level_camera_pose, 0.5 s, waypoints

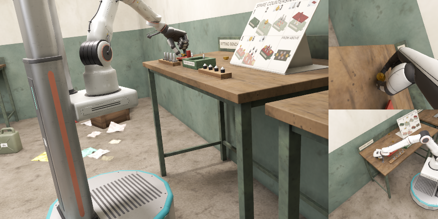R 105 175 1858, 34 91 -26, 68 -4 74, 13, tips 21 41 177, 22 90 177, 9 62 97, -14 58 86, -30 57 78. Base. Camera 1058, -3 28 96, 99 11 0
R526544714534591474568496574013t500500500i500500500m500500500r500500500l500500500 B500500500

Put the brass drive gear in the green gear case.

R526540714534591474568496574000t501507499i501494498m500500494r499502494l499502495
